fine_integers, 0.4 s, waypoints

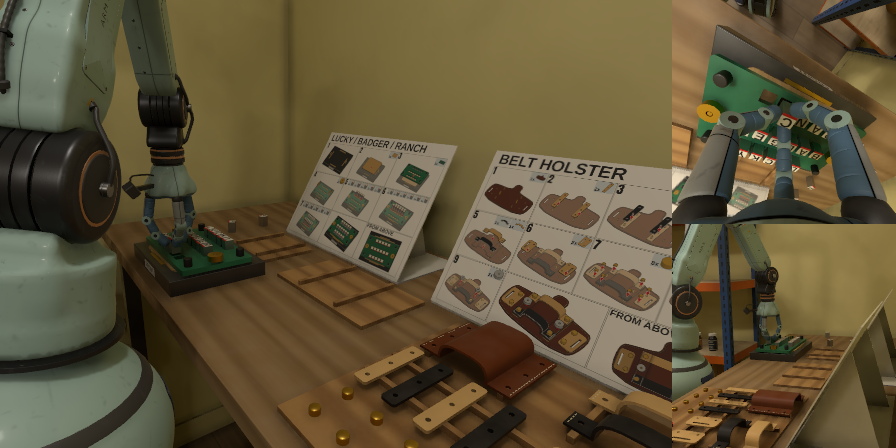R 251 231 75, 1 2 -100, 27 96 2, 15, tips 0 -12 146, 15 8 147, -15 9 147. Base. Camera -185 -501 337, 77 58 -27, 61 -79 3
25126,23060,7498,4303,31030,317,1475,0,-1200,14562,1485,809,14653,-1488,865,14664,0,0,0

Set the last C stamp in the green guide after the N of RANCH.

25122,22839,6996,4418,31017,541,0,0,-998,14461,36,507,13946,-58,551,14048,8,-4,3
